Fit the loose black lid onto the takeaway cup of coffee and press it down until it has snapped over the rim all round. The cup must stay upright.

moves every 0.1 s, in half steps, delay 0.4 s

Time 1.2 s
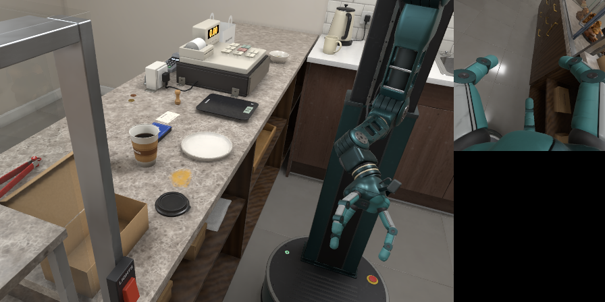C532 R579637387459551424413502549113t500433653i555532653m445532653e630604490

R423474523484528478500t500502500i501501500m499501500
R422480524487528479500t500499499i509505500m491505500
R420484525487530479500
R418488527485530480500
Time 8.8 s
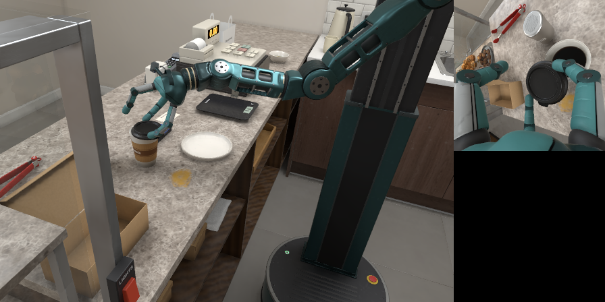C532 R452611465434571476567570525086t500451652i545526653m454526653e569583483

R500520500i479488495
R502518499m522487495
R500514500i478487495
R500512500m523487495
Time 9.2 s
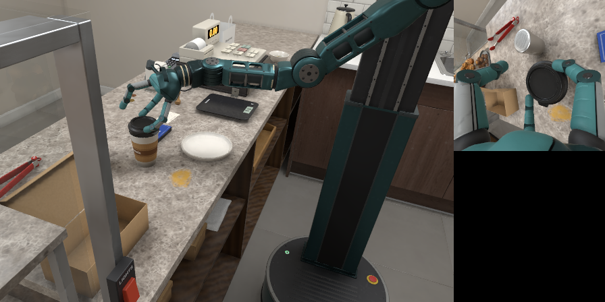C532 R447615475434571476567570524086t500451652i545526653m454526653e563577489

R500508500i477487495
Ri477487494m524486494
Ri476486494
Rm525486494
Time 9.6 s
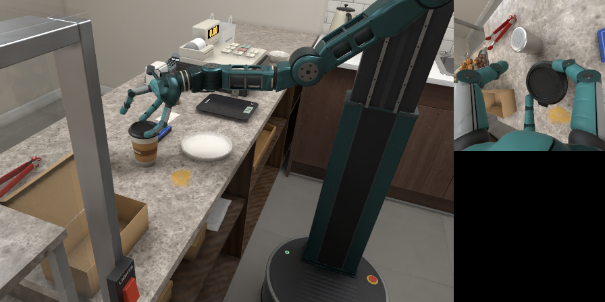C532 R447618475434571476567570524086t500451652i545526653m454526653e562576489

Rt500495500i479488495m521488495
R502502499t500489500i485491497m516491497
R502500499t500485500i491495499m510494499
R500498500t500488500i494496500m507496500
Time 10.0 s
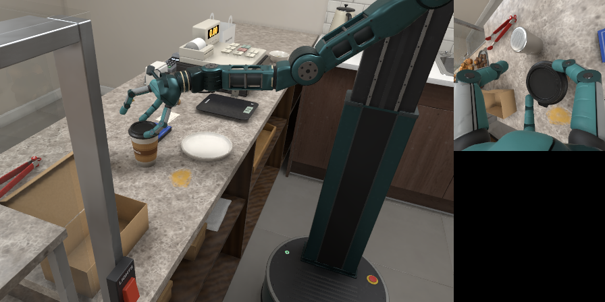C532 R447618475434571476567571524086t500451652i545526653m454526653e562576489

Ri496498501m505497501
Ri498499501m503499501
R500498500t500506500i495497500m506496500
R500498500t500503500i499500500m502499500
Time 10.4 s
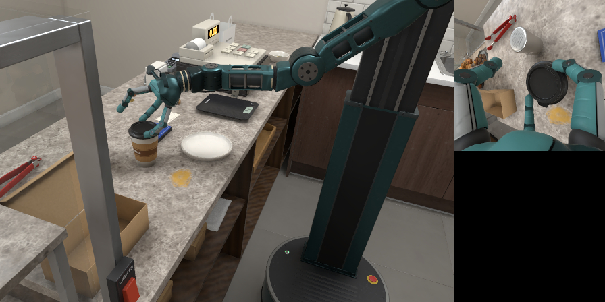C532 R447618475434571476567570524095t500438653i546526652m454526653e562576489

Ri501501500m500500499
Ri503502499m498501499
Ri505503499m496502499
Ri507504500m494504500
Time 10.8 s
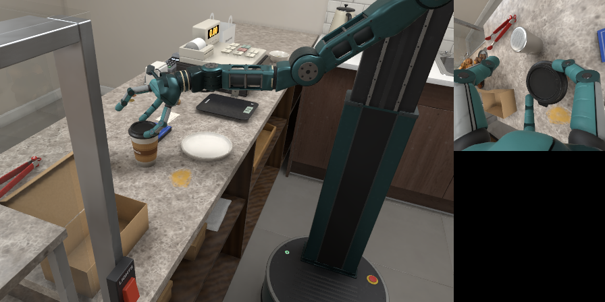C532 R447618475434571476567570524095t500437653i545526653m454526653e562576489

Ri506504500m493504500
hold
Rm497502500
hold
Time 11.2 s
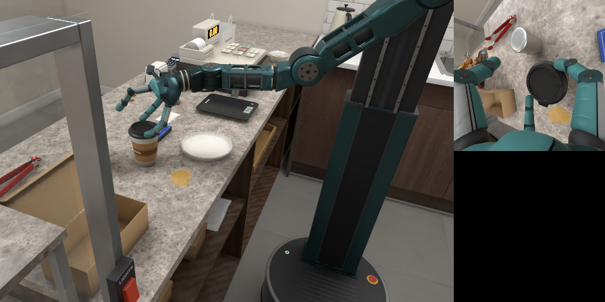C532 R447618475434571476567570524099t500437653i548528653m453527653e562576489

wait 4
R502486499t500505500i498499500m502499500
R502474499t500511500i493496500m507496500
R503476501t500512500i490494500m510494500
R503486501i490494500m510494500
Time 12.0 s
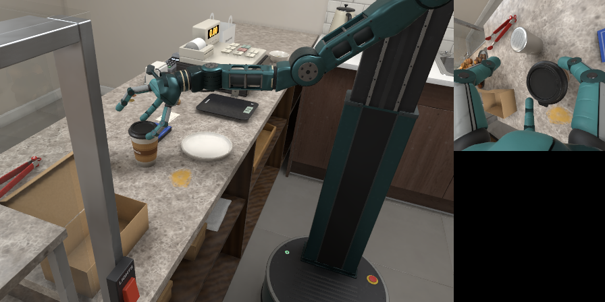C532 R447618475434571476567570524109t500437653i554531653m446531653e562576489

R503492501t500504500i490494500m510494500
Rt500503500i490494500m510494500
Rt500507500i496497500m504497500
R503500501t500505500i496498500m504498500
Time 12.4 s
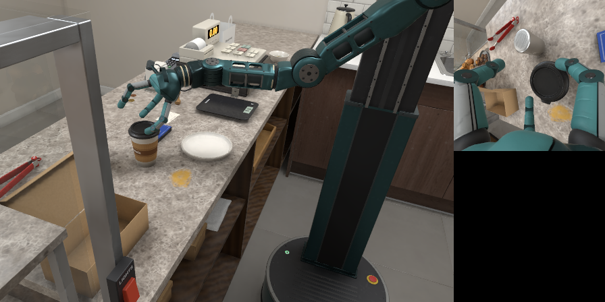C532 R448614475434571476567570524093t500447653i548528653m452528653e563577489

Rt500505500
R503502501i496498499m504497499
R502504499t500511498i486492496m514492496
R502506499t500503499i497498499m503498499
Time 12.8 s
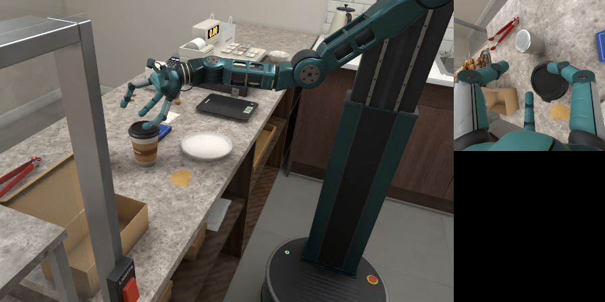C532 R448613475434571476567570524073t500453653i537522653m463522653e564578489

R500506500t500499500i504502501m496502501
R500508500
R500510500
R500510500
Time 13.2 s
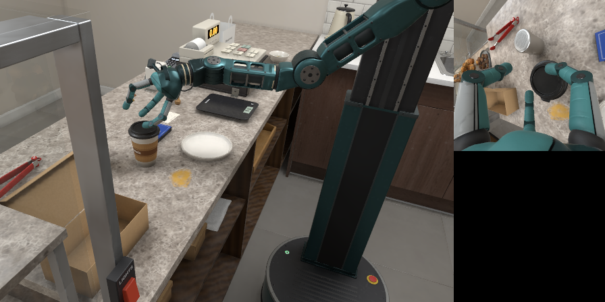C532 R448613475434571476567570524064t500458653i534520652m466520652e564578489

R500512500
R500510500
R500508500
hold
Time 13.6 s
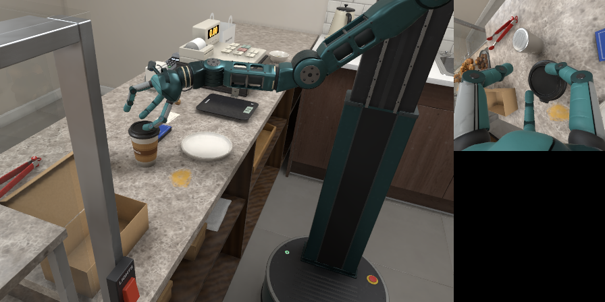C532 R448615475434571476567570524064t500459652i535520652m465520652e564578489

R500506500
hold
hold
hold
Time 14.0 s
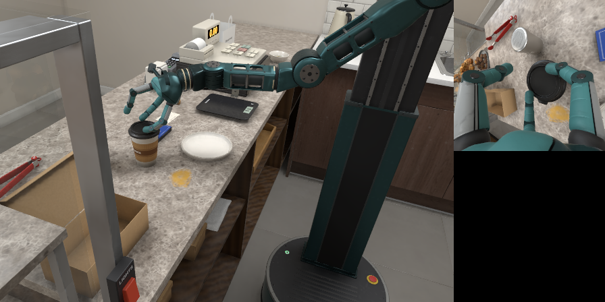C532 R448616475434571476567571524065t500459652i535520652m465520652e563577489

R502514499
R502520499
R502530499
R502538499i501501501
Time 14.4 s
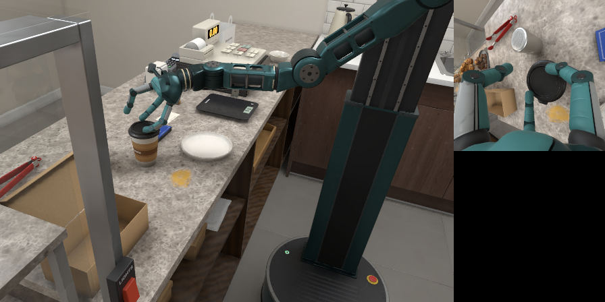C532 R448617475434571476567571524065t500459652i535520652m465520652e563577489

R502540499m499501501
R501544497
Ri503502502m497502502
Ri504502502
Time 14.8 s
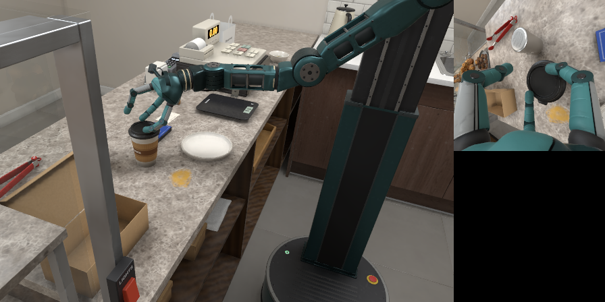C532 R448617475433570476566571524064t500459652i535520652m465520652e563576489

hold
Ri505503502m496502502
Ri505503503m496502503
hold
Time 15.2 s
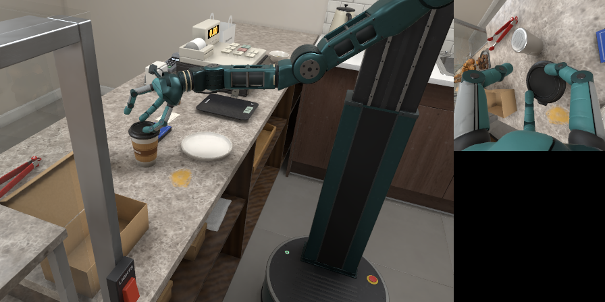C532 R448617476432569476565572524063t500459652i533519651m466520651e561575489

R501542497i506503503m495503503
R501530497
R501514497t500497500i509505502m492505502
R501496496t500492500i516509502m486508502
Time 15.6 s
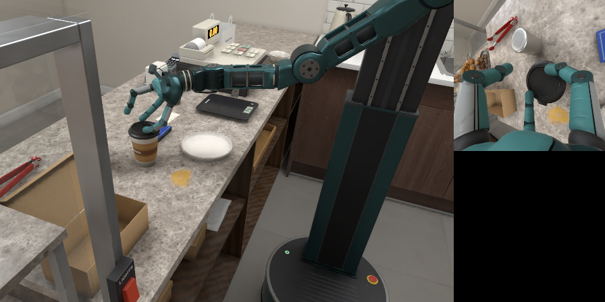C532 R448617476432570476565572524063t500459652i533519651m466520651e561575489

R503474497t500487500i523513500m479512501
R516444503t500486500i526515498m475514499
R533422510i509505498m488507498
R559428520i498499499m500500499
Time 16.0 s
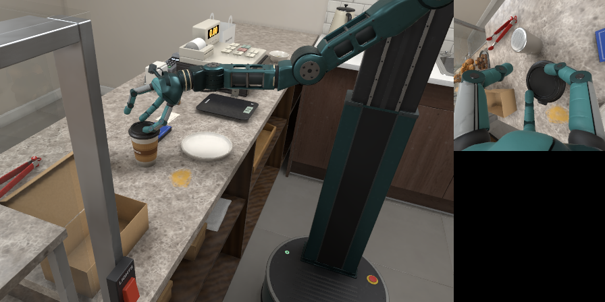C532 R448617476433571476566571524063t500458652i533519652m466520652e562576489

R574446526i493496500m506496499
R564468523m506497500
R544480517
R521492508
